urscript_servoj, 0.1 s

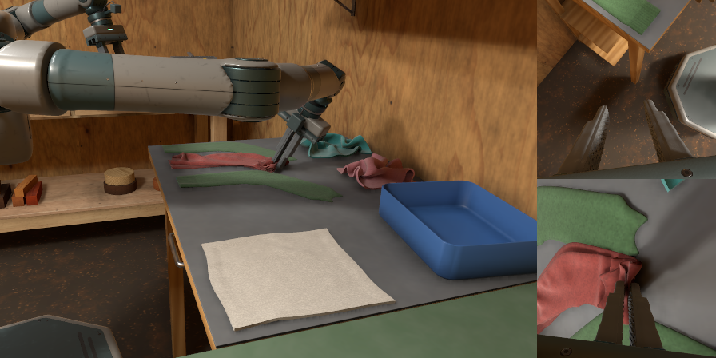R joints 88 33 -92 69 -62 82 6, 689 -168 820, -21 43 -88, 39 -79 -47, 8. L joints 111 81 -87 134 109 -84 1, 422 335 971, 19 -28 -94, -82 -57 0, 48. Torso joints 567. Base. Camera 76 -1135 1203, 48 80 -35, 86 -51 3
servoj([1.5438, 0.5811, -1.6129, 1.1979, -1.0808, 1.4353, 0.1126]) # right
rq_move(240) # right
servoj([1.9384, 1.4144, -1.5129, 2.3435, 1.9105, -1.4744, 0.0125]) # left
rq_move(159) # left
set_torso([0.567])
set_base([0.000, 0.000, 0.0000])

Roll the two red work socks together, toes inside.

servoj([1.6048, 0.5720, -1.6658, 1.2802, -1.1608, 1.4159, 0.2098]) # right
rq_move(246) # right
